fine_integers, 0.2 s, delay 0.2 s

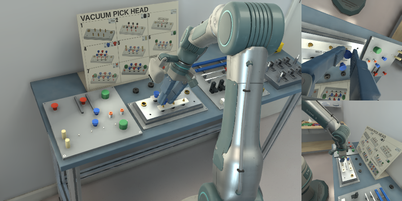R 499 -123 70, 2 33 -94, 6 94 33, 19. Camera -151 403 824, 60 -44 -67, -51 -86 11
49945,-12304,6993,933,30842,5306,1889

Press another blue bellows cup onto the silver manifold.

49956,-12129,6875,933,30843,5307,1236
